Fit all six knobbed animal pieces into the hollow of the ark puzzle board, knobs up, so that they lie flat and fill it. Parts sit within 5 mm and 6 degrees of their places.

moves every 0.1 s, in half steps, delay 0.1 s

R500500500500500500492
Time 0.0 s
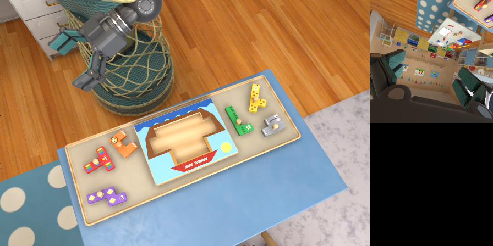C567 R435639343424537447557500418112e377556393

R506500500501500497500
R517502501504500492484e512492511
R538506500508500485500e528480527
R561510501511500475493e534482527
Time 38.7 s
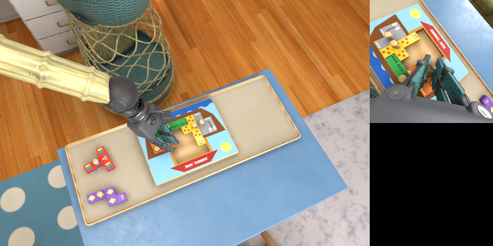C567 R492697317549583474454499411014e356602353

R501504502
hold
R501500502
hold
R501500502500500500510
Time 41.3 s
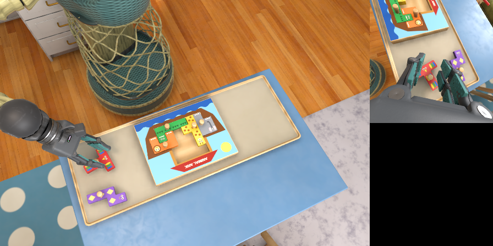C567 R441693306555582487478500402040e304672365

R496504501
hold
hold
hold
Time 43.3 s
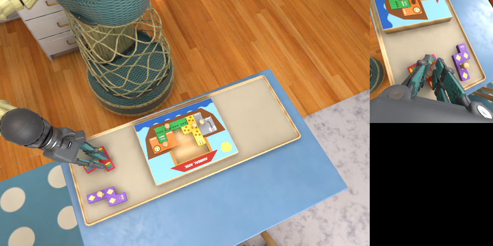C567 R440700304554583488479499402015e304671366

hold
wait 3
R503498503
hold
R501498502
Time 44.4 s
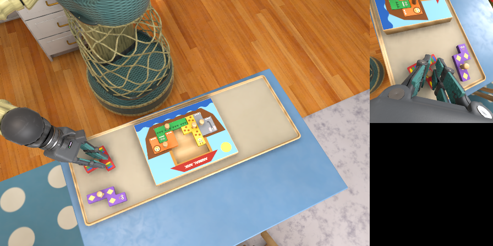C567 R441700305554583488479499402014e304671366

R527448506500520500500
R547440510500532500500
R564454515500542500500e541414470
R575472517500550500500e553400468
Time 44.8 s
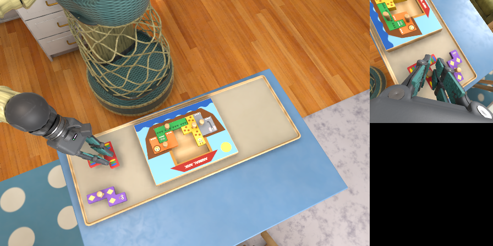C567 R448689306551583479462500408014e307661363

R582488517500556500500e568388465
R581494515497554499500e584384466
R577498515497554499500e594388467
R572498514500554500500
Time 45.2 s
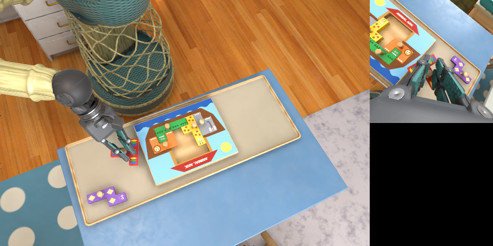C567 R467687310536583458425499434015e327631353

R571500512500554500500
R574500513500554500500
R575498517500554500500e642418483
R575498517500552500500
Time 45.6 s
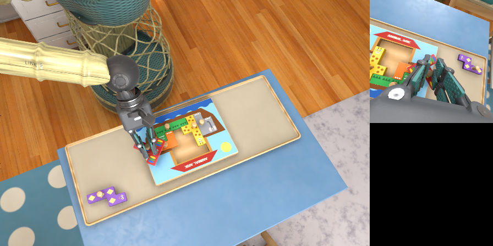C567 R483687312517583447405500469015e356609348

R575500515500554500500
R575498515497554499500
R573504516498552501500e644468503
R573512516500552500500e641480506
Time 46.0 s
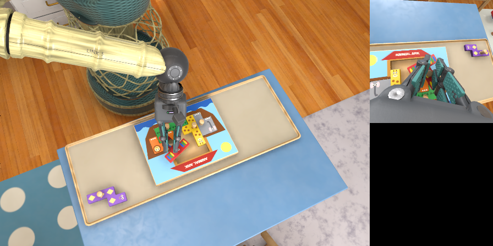C567 R497687315498583444400500504015e381600348

R566524514499546498500e632480515
R552528512499536498500
R530522509500522500500
R514514504500512500500
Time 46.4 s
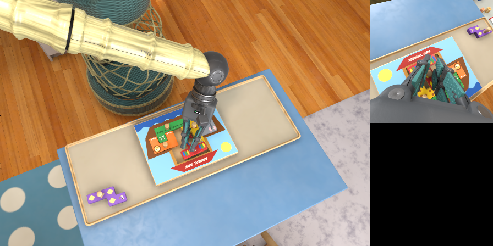C567 R510693318480583448407500536015e412596350

R504508501
hold
hold
hold
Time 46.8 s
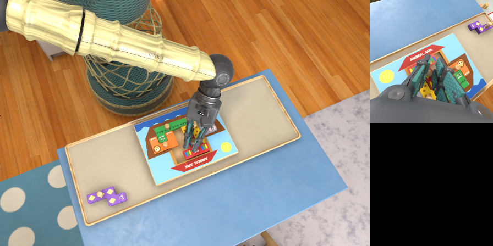C567 R511694318479583449407500538015e414597351

hold
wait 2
R501500502
R501502502
R501504502
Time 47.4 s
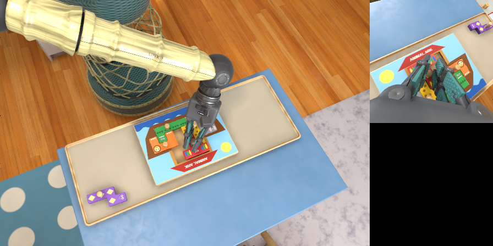C567 R511694318479583449407500538015e413597350

R501504502
R500506500
R500508500
R501508502
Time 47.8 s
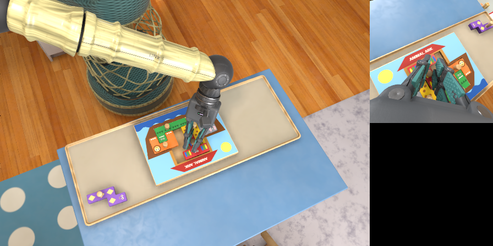C567 R511696318479583449407500538015e414597350

R503510501
R503510501
R503510501
hold
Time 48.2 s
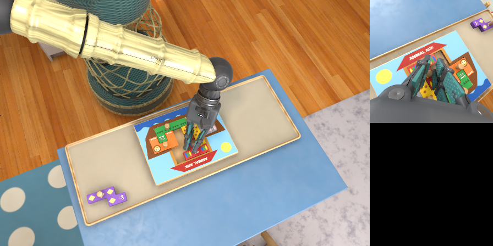C567 R511698318479583449407500538015e415598350

hold
hold
R500500500500500500510
R500500500500500500508
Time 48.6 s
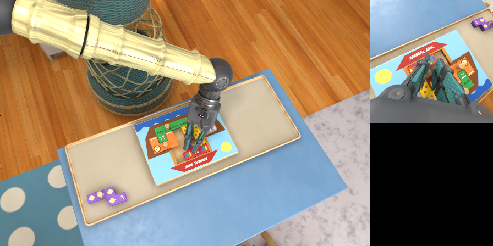C567 R511698318479583449407500538019e415598350

hold
hold
R501494502
R501484502e491500499
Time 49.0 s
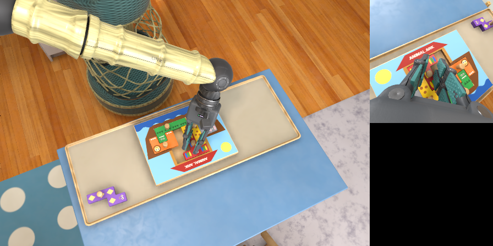C567 R511698318479583449407500538023e415598350

R491472497500494500500
R476464485500484500500
R456466475500472500517
R436478464500458500500e378506488
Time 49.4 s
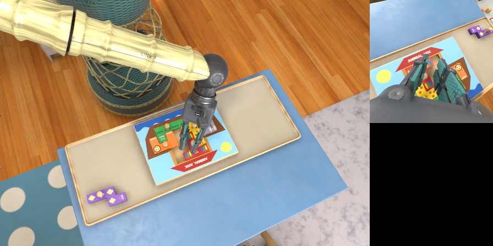C567 R508692316484583447405500530023e409597350

R420490457500450500500e351524484
R415498452500446500500e340538488
R415498452500444500500e336552493
R415498454500446500500e338564501
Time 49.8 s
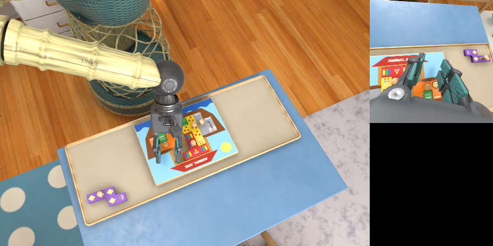C567 R491690307504583445400500492040e380601348

R415500454499446498500
R417502454499444498500
R420498455500444500500
R418498458500448500500e377600524
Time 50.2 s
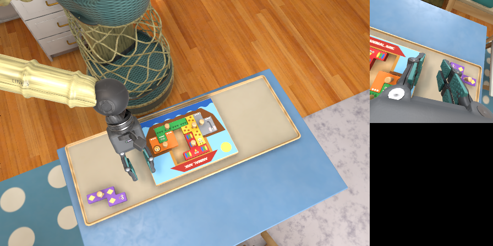C567 R472690296527583451412501452040e345617349

R418500458498448501500e391608526
R420504455498448501500
R425510458498450501500
R434512465498454501500
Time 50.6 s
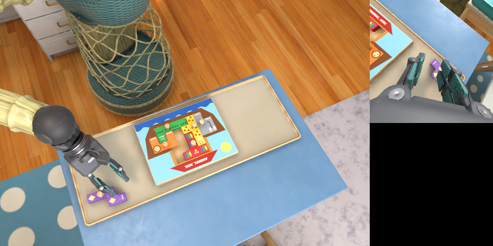C567 R454691287544583465438500422040e321639355

R447514473500464500500
R470510485500480500500
R489506493498492501500
hold
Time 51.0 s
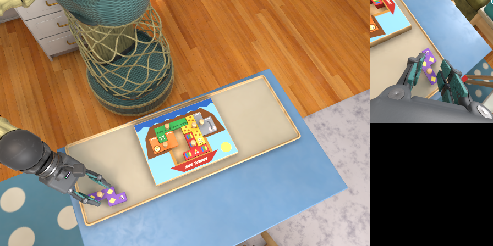C567 R444694281551582475456500410040e313651359

hold
R504496505501500502500
hold
hold
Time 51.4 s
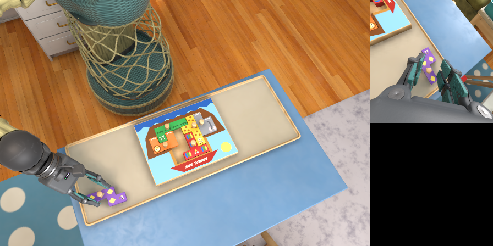C567 R444693281551583475457500410040e313651359

hold
hold
R497504497
hold
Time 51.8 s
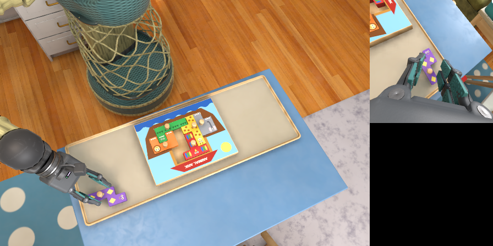C567 R445693282550583475457499410040e313651359

hold
hold
hold
R505502503
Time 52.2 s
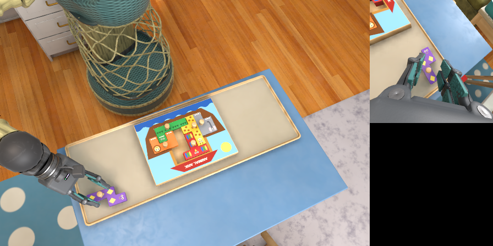C567 R444694281551583476457500410040e313651359

R509510501
R510518499498500501500
R509524497
R506522498
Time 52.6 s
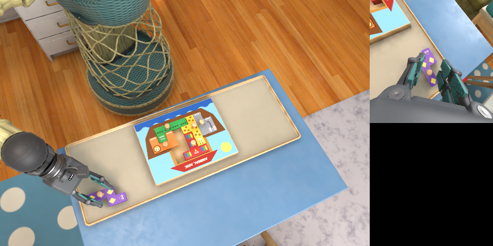C567 R446697281550583475457499410040e314650358

R501516497
R500508500
hold
hold
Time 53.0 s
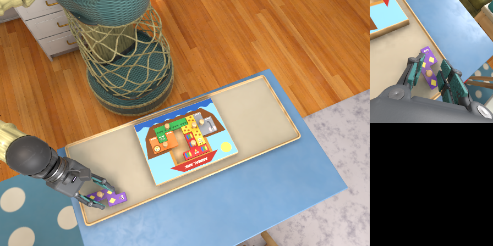C567 R446700280551583475457499410040e314650358

R503498501500500500460
hold
hold
hold
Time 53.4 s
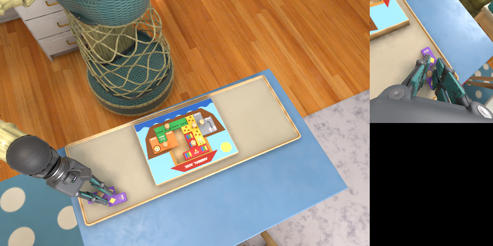C567 R446700280551583475457499410015e314650358

hold
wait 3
R501498504
hold
hold
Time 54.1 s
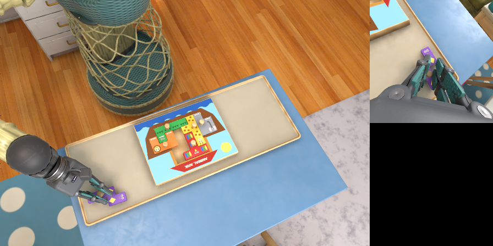C567 R446700280551583475457499410015e314650358

hold
R505484503500502500500
R511466507500506500500
R525448519498518501500
R542440532498530501500
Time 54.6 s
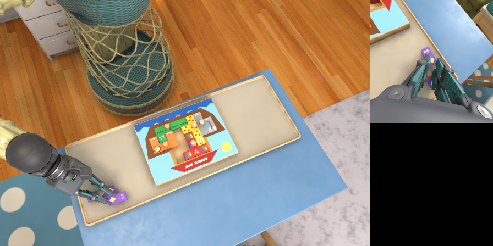C567 R447697281550583474455499411015e315649358

R559454544501542502500e539438485
R569470551500550500500e555422482
R573488554500552500500e570412481
R571494554500552500500e584410481
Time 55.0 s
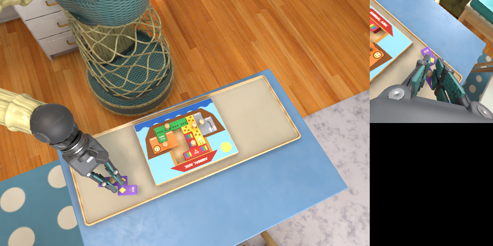C567 R458687289540583460431499428015e323635355

R570498553500552500500
R567500549500552500500
R562502547501554497500
R562504547501554497500e629428489
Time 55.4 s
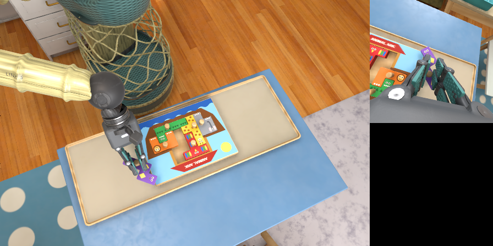C567 R474687300522582447408499460015e345614351

R568498551500552500500e637436493
R570498553500552500500e643442499
R570504553500552500500e645452505
R566514552502552499500e642466508
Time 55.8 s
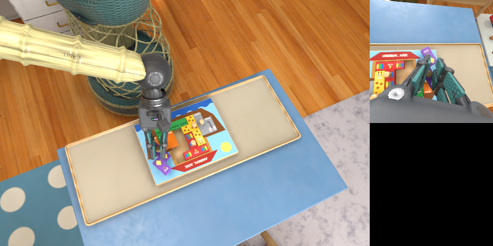C567 R490687312498582443400500504015e382597350

R559524546500546500500e626482507
R548528537500536500500e602496504
R528524522500522500500
R514516510500512500500
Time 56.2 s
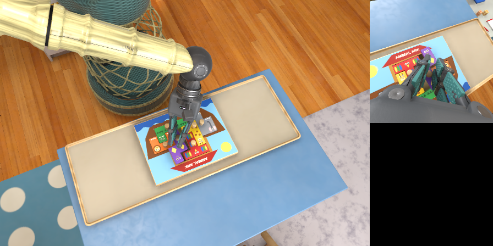C567 R501692321481582447406500533015e402594351

R503506503
hold
hold
hold
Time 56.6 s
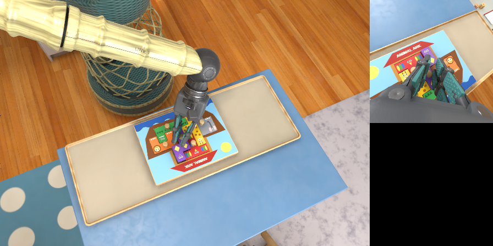C567 R503694322479583448407500538015e406595351

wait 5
R501500502499502498500
R501502502
R500504500
R500506500
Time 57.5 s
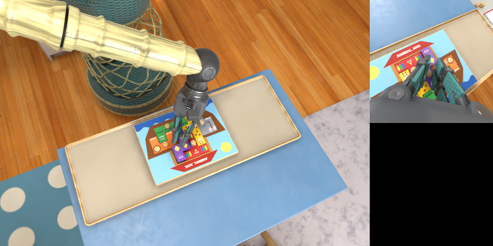C567 R503694322479583448408501538015e406595351

R500508500
R501510502
R501510502
R501510502
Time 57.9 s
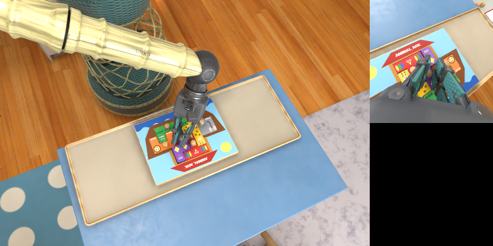C567 R503697322479583448408501538015e407596350

R500508500
R500504500
hold
R501500502
hold
R501500502500500500510
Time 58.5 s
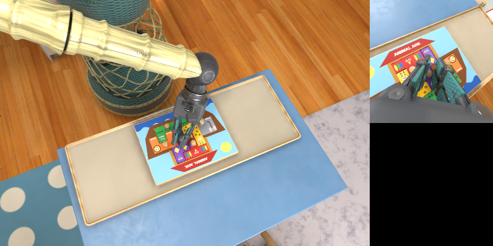C567 R502698322479583448408501538015e408596350

R500500500500500500508
hold
hold
R501498502
R501488502e494502500
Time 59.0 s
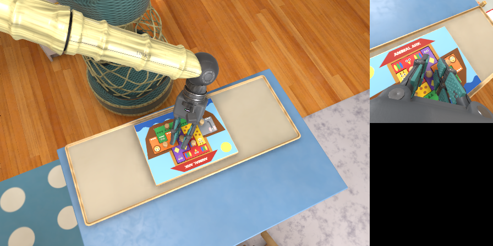C567 R502698322479583448408501538023e408596350

R501474502e488496502
R502454506e489484510
R506438513500500500527e489474516
R511430528e494468521
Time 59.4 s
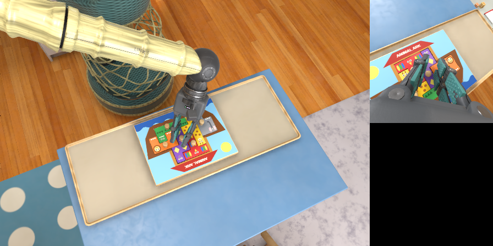C567 R503693322479583448408501538023e406594351

R518428541500500500540e502464525
R520430546501500502540e507466527
R520434548501500502521e509468527
R514450537
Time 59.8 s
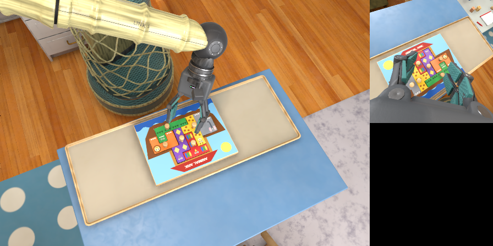C567 R506677330479583448407501538075e405587356

R510466524
R506484511
hold
hold
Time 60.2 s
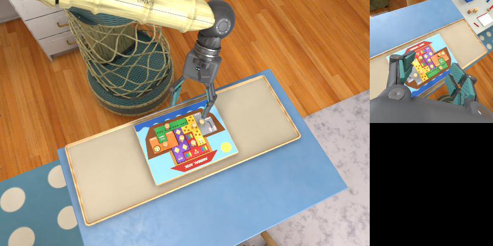C567 R508669336479583448407500538080e407583360

hold
hold
hold
hold
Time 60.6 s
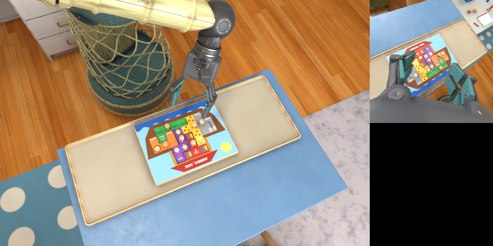C567 R508669336479583448408500538080e407583360

hold
hold
hold
hold
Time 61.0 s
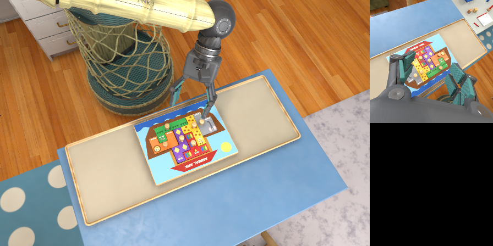C567 R508669336479583448408500538080e407583360

done
